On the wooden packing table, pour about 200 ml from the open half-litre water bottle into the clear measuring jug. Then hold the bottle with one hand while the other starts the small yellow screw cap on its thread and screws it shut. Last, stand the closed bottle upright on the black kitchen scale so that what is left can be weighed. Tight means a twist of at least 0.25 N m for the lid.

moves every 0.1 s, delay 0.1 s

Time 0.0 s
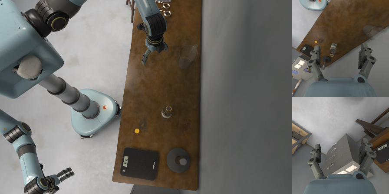C574 R384766211499600500578501563104e337735269 L507708360501600500577500564104e469643430

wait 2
L499502497498499501500
L498507491495498501500
L498511485491497502500
L497514478487495503500
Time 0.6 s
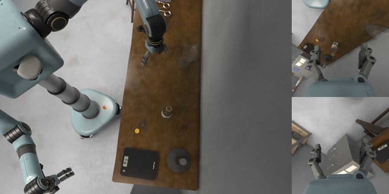C574 R384767211499600500578501563104e337735269 L507710357499600495576504565104e469645430

L496516472484493505500
L495518467481492506500
L494518461478490507500e502537503
Re500499500 L493517455476488509500e500536501
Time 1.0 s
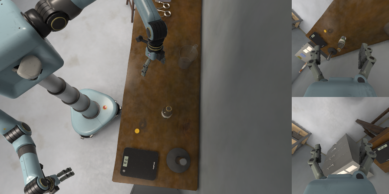C574 R384767211499600500578501563104e337735269 L505717344494595470567527569104e471658432

L493513452474485511500e498544499
L494510449471483514500
L497504449469481516500
L499501451468479518500
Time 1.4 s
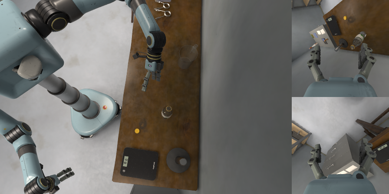C574 R384766211499600500578501563104e337736269 L503723324490574433544563564104e470677432

L502497454468477520500
L506494459468476522500
L509493465468475524500
L513494473468474526500
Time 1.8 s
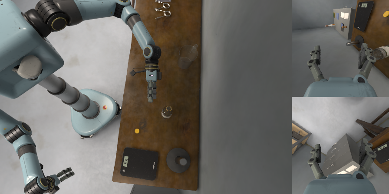C574 R384767211499600500578501563104e337736269 L504722305502533406501594533104e463702428

L515496482469473527500
L517500490470473528500
L517506496471473529500
L516514502472473530500
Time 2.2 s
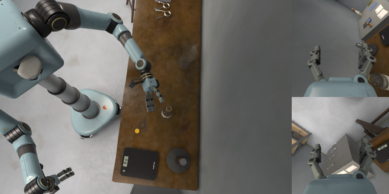C574 R384767211499600500578501563104e338736269 L511722298535496406460589481104e450725419

L514520507473474530500
L510526511476475529500
L506532514479475527500
L501536514482476524500
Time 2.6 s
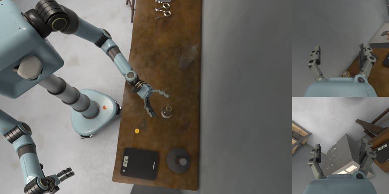C574 R384767211499600500578501563104e338736269 L516731301571486431445551434104e431741406

L496538513485477522500
L492537512488479521500
L488535511490481519500
L486533510492483517500
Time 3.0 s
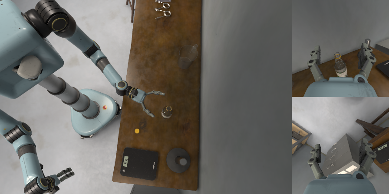C574 R384767211499600500578501563104e338736269 L514747306591500459460519410104e414749393

L485529508493486515500
L486523505495489512500
L488518503496491510500
L491512502497494507500
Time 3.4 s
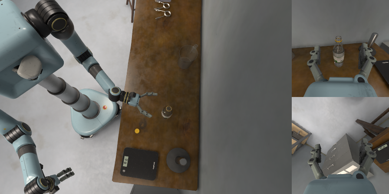C574 R384767211499600500578501563104e338736269 L508758309596515476475504403104e403751385

L494507502499496504500
hold
hold
hold
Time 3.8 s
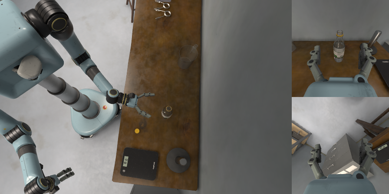C574 R384767211499600500578501563104e337736269 L505761310596521482481500402104e400751381

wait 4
L504507500
L509517498
L514527497
L517533497
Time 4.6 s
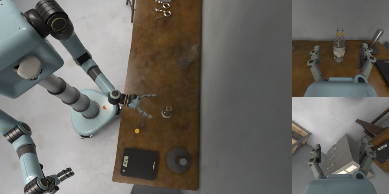C574 R384767211499600500578501563104e337736269 L508766309596521482481500402104e402751381

L518536497
L519537496
L519537496
L519537496
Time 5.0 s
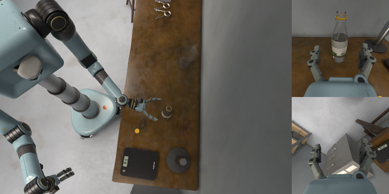C574 R384767211499600500578501563104e337736269 L516782308596520482481500402104e410750377

L521536496
L523534496
L523526496
L521519496
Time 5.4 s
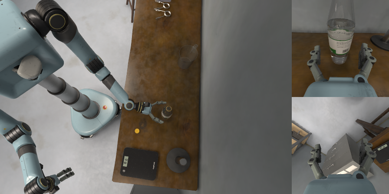C574 R384767211499600500578501563104e337736269 L524795306596520481481500402104e422746368

L518512496
L514508497
L508504499
L502501500
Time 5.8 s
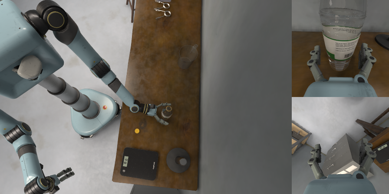C574 R384767211499600500578501563104e337736269 L533801305596520481481500402104e432740359

R499499501 L500500500500500501500
hold
L500499500500500500460
L500499500500500500460
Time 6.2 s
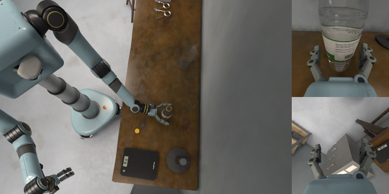C574 R384766211499600500578501563104e337736269 L533802305596521481481500402104e433740358

L499500501500500500460
L499500501500500500460
L500500500500500500469
hold
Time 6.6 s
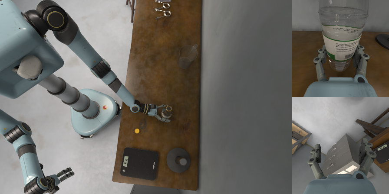C574 R384766211499600500578501563104e337736269 L533802305596521481481500402071e433740358

hold
hold
hold
L499499501500500500491
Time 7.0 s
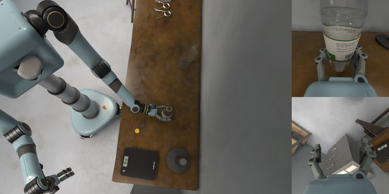C574 R384767211499600500578501563104e337736269 L533802304596520481481500402057e433739358

hold
hold
hold
L501491501500499500500
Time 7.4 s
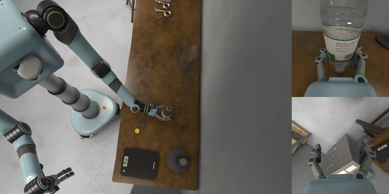C574 R384766211499600500578501563104e337736269 L533802305596520481481500402056e433740358

L501482505500498500500
L502477520502495499500
L501478536503492499500
L501486547503489499500
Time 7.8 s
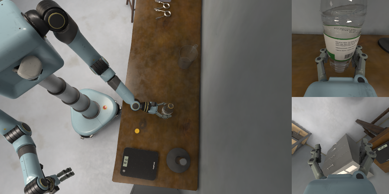C574 R384767211499600500578501563104e337736269 L534795311597521487486502401055e430743364

L501495554503486499500
L500500556501485499500
L499500556500485500500
L498501556498485500500
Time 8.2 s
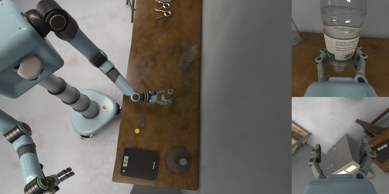C574 R384766211499600500578501563104e337736269 L534793330598521504503505400055e426746377

L498501556497485500500
L498501556496485500500
L498500556495485499500
L497499556495486498500
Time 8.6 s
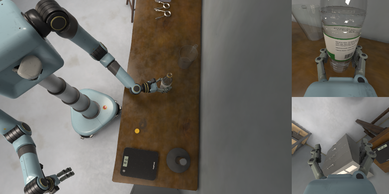C574 R384766211499600500578501563104e337736269 L533794354594523524524501403055e425747389

L497499556496486498500
L498498557498485499500
L500497556500485499500
L501496556504486500500
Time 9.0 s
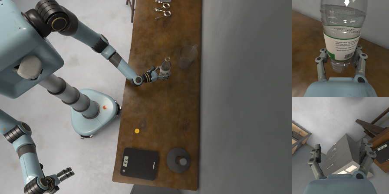C574 R384766211499600500578501563104e337736269 L531794382587523544546494411055e427745400

L502495556508487502500
L502494551511488505500
L502493544514490507500
L502494538515491509500
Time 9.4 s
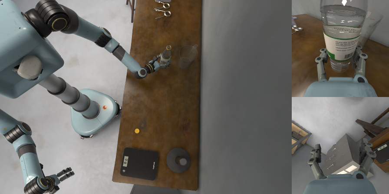C574 R384766211499600500578501563104e337736269 L532792404576521561561508421055e431741408

L503494532514492509500
L502494528514493510500
L501494525514494511500
L501494523513495512500
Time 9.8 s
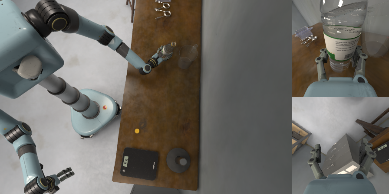C574 R384766211499600500578501563104e337736269 L533790417566518573565534432055e436738409

L501494521512495512500
L500495520512495512500
L500495518512496513500
L499495517511496513500
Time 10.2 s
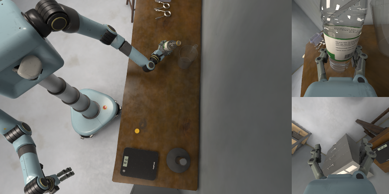C574 R384766211499600500578501563104e337736269 L533789426557515580561557445055e440736409

L499495516510495513500
L499495513508496511500
L499496509506497508500
L498497505503499504500
